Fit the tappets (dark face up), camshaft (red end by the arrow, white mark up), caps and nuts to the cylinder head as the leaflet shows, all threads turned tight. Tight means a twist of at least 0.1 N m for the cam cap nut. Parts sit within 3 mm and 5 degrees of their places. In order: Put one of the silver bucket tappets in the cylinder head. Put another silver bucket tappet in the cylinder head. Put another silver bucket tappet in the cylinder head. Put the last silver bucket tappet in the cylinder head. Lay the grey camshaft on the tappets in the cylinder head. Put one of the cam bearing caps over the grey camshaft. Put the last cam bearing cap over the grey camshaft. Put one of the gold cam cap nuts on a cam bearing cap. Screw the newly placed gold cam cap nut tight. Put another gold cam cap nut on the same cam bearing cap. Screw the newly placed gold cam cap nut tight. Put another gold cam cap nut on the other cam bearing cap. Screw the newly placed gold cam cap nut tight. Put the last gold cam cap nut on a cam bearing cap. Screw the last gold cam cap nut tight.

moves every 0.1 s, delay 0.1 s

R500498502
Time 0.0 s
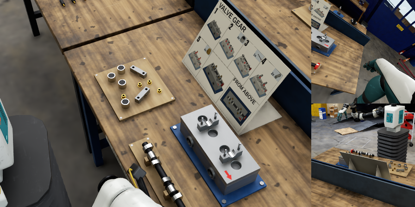C550 R522707333500600500597500525096t515488623i521606624m504606625r487607622l472604602e451716298

B499501503
B497502511
B495505522
B492507534
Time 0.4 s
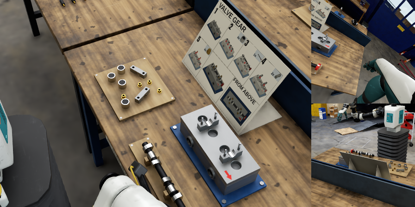C550 R523707338500600500596500528096t515488623i521606624m504606625r487607622l472604602e454716301

B489509545
B487511555
B485513564
B483514569
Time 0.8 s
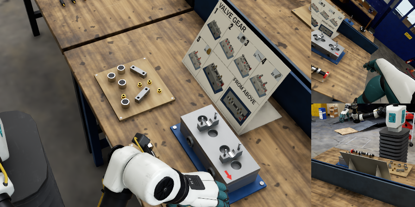C550 R526707362500600500591500542096t515488623i521606624m504606625r487607622l472604602e463716315

B482515575
B481516580
B480516582
B480516582
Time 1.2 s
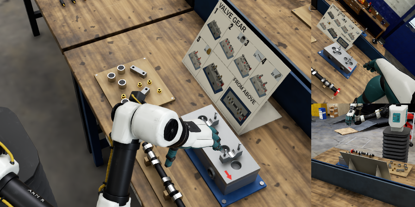C550 R523707398500600500579500562096t515488623i521606624m504606625r487607622l472604602e472716337

B481516579
R499498500 B481516577
B482514571
B484513566
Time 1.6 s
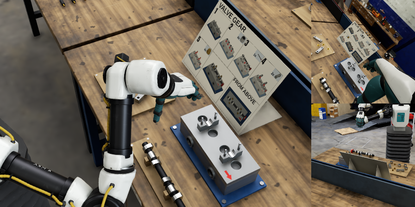C550 R513707428500600500565500576096t515488623i521606624m504606625r487607622l472604602e476716355

B486512557
B488510550
B491508539
B494506528
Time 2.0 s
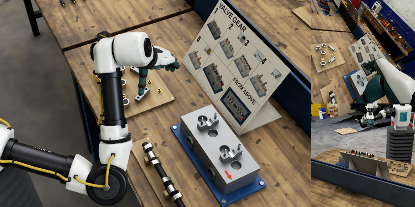C550 R501707450500600500552500586096t515488623i521606624m504606625r487607622l472604602e476716374

B497503516
hold
hold
hold
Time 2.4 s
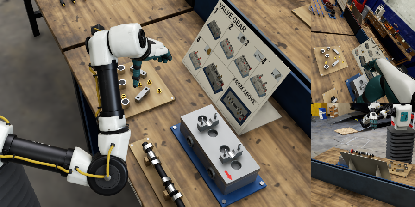C550 R499707456500600500548500588096t515488623i521606624m504606625r487607622l472604602e476716380

hold
hold
hold
Ri498500500m500487500r500495501
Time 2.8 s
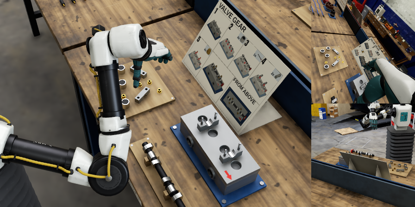C550 R498707456500600500548500588096t515488623i521606624m504606625r487607622l472604602e476716380

Ri496500500m500461491r500472499l501485506
Ri495500500m501443468r501440477l505454502
Rm502453454r502441452l507437478
Ri498500500m502477460r505466447l506453454
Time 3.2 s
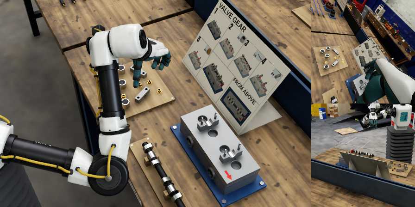C550 R498707456500600500548500588074t515488623i516605624m505549596r488548600l474558604e476716380

Rr503492468l504481457
Rm501499493r500499492l500500479
Rm500500498r500500498l500501493
R498501502t500509501i500491501r499501497
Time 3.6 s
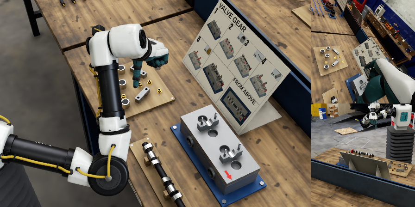C550 R498707456500600500548500588072t515488623i516605624m506544575r491539569l478539562e476716380

R496509506t500512501i500489501l501500498
R493521512t500514501i500486501
R489534520500501500500t500512500i500487500
R486545526t500513500i500486500
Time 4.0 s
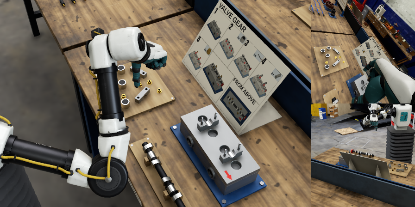C550 R497713458500600500548500588052t515501624i516592625m506544575r490541566l479539560e475719380

R484551529500501500500t500513500i500488500
R484553529t500502500i500498500
R484553529500501499500t500510499i500490499m500500498r500500499l500500499
R484554528t500503500i500496500m500500499r500499500l500499500
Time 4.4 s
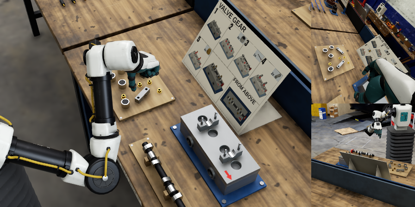C550 R491735470499600500549500587034t515513624i516579625m506544574r490541566l479539559e462744396

R484554528500502499500m500499500l500499500
R484554528t500502500i500497500m500500501l501500500
R484552528t501513498i501486498m500500498r500501498l500501498
R484553528499501500500t500502500i500498500m500501500r500501500l500501500
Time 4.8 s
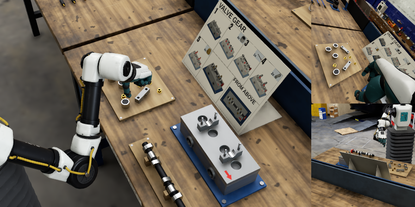C550 R485756481500600500551500586023t515520624i516571625m506544574r490540565l479539559e442760409

R484553528i499505501m500500501l500500501
R484551528500501499500
R484546528
R485538526
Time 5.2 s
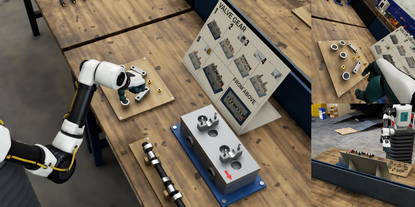C550 R480776492500600500552500586026t515519624i515575626m506544574r490541566l479539560e426766417

R487527522
R491516515
R495506508
hold
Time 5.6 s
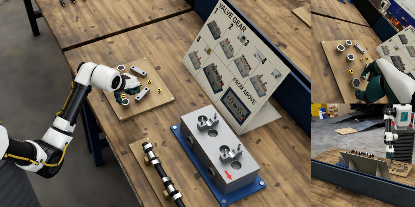C550 R477784498500600500552500586026t515519624i515575626m506544574r490541566l479539560e419767421

hold
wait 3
R497497500
R497496500
hold
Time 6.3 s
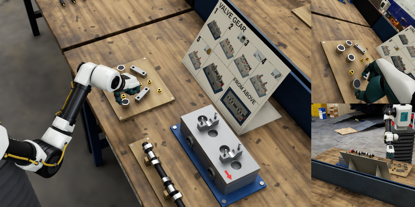C550 R476784499500600500552500585026t515519624i515575626m506544574r490541566l479539560e418767421

hold
hold
R500504499
R500509499500501500500
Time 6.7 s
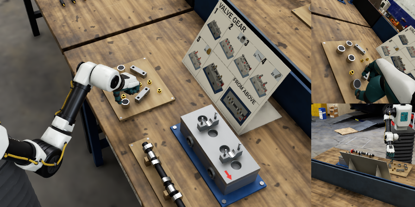C550 R476784499500600500552500586026t515519624i515575626m506544574r490541566l479539560e418767421

R500513499
R500513499
R499511500
R499509500
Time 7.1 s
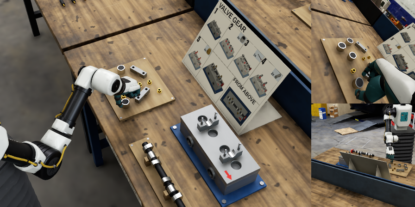C550 R477789498500600500553500585026t515519624i515575626m506544574r490541566l479539560e418768420

R499505500
hold
hold
Rt500505500i500494500
hold
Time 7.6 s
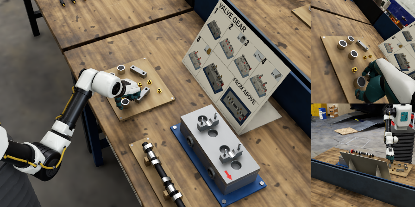C550 R477791498500600500553500585026t515519624i515575626m506544574r490541566l479539560e417768419

Rt500505500i500493500
Rt500504500i500493499
Rt500504500i500493499
Rt500504500i500496500
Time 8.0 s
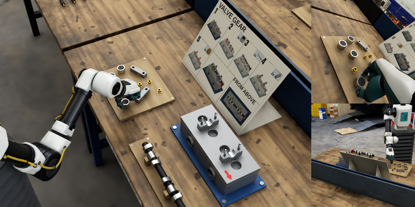C550 R477791498500600500553500585016t515524624i515568626m506543574r490541566l479539560e417768419

Rt500503499i500496499m500500499
Rt500508498i501491498m500500497r500500498l500500498
Rt501513496i502485495r500500497l501500497
Rt501514497i502486496m500500497
Rt501515497i502485496m500500497r500500497l501501497
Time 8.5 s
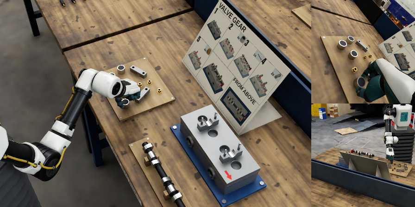C550 R477792498500600500553500585015t515525624i515565625m506544572r490540563l479539557e417768419

Ri502486496m500500497r500500497
R498498500m500500497l500500498
Rt501515496m500500497r500500497l500500498
hold
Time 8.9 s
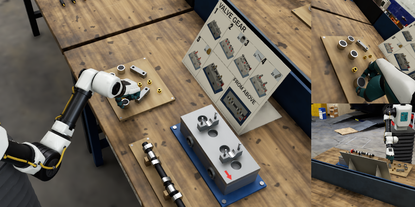C550 R477791498500600500553500585014t515526624i515566625m506544568r490540560l479540555e417768419

Rm500500497r500501497l500501498
R499493499
R500485499t501514496m500500497r500501498l500501498
R503474497
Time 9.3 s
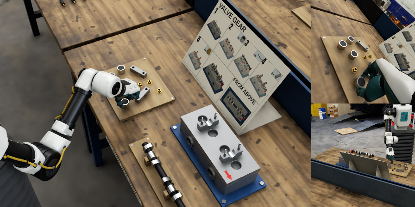C550 R477791498500600500553500585014t515526624i515566625m507544565r490541558l478541553e417768419

R507467493500501500500
R515462486500503500500m500501499r500501499l500501499
R525461477500505500500
R533459471500506500500
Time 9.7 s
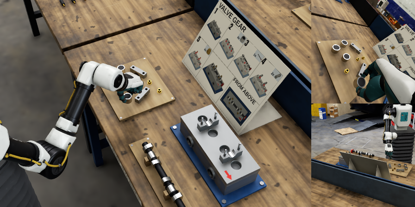C550 R482777494500600500556500583015t515526624i515566625m507545563r490542556l478542551e426766418

R536459469500506500500
R536460469500506500500
R536461468500507500500
R537465467500507500500
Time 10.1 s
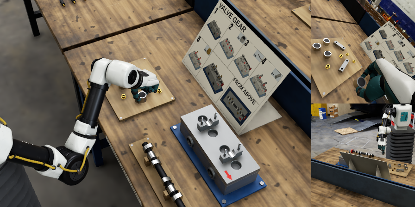C550 R497763482500600500562500578015t515526624i515566625m507545563r490542556l478542551e444759409

R540469465500507500500
R542476463500508500500
R544483461500508500500
R545490460500508500500
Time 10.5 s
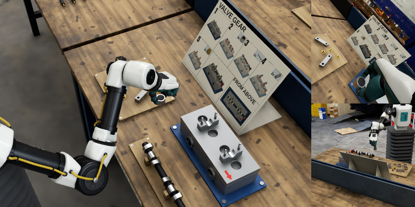C550 R511754470500600500569500572015t515526624i515566625m507545563r490542556l478542551e456750397

R546494460500508500500
R546497460500508500500
R546497460500509499500
R546497460500509499500
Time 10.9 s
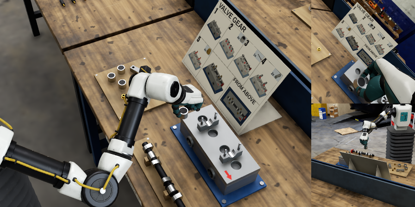C550 R531753453500600500577500564015t515526624i515566625m507545563r490542556l478542551e468734377

R545497460500508499500
R546498460500508500500
R546498460500508500500
R545499462500508499500
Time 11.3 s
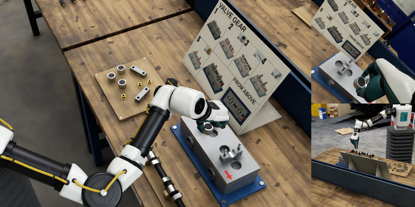C550 R550752437499600500584501555015t515526624i515566625m507545563r490542556l478542551e471725372

R544500462500508499500
R538506467500507499500
R527516475500506499500
R515525485
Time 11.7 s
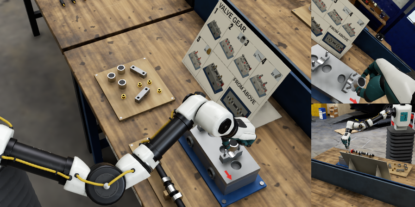C550 R565755425499600501588500547015t515526624i515566625m507545563r490542556l478542551e473724378

R507531493499502499500
R501530498
R499526500
R498517500
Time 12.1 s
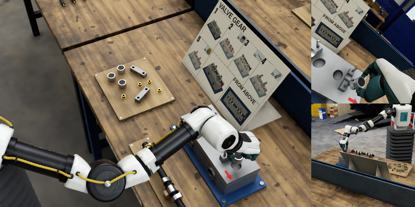C550 R568767423500600500589500545015t515526624i515566625m507545563r490542556l478542551e471728381

hold
hold
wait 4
R497497499
hold
